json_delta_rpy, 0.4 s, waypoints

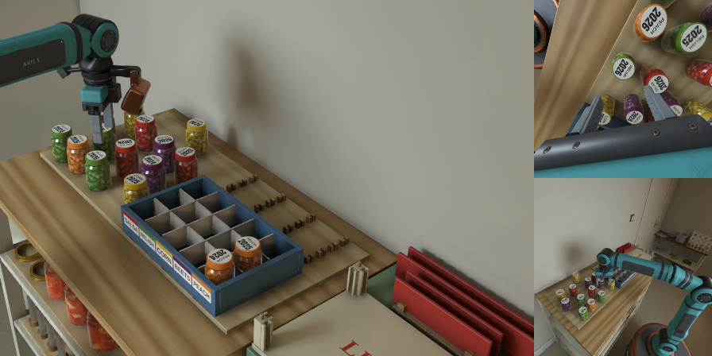R 566 356 172, 0 -1 -100, 46 89 -1, 68. Camera 371 -1114 946, 32 79 -53, 93 -36 3

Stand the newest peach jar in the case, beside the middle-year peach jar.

{"arm": {"position": {"x": -50.5, "y": 113.4, "z": -39.7}, "rotation": {"roll": 0.5, "pitch": 0.2, "yaw": 0.0}}}
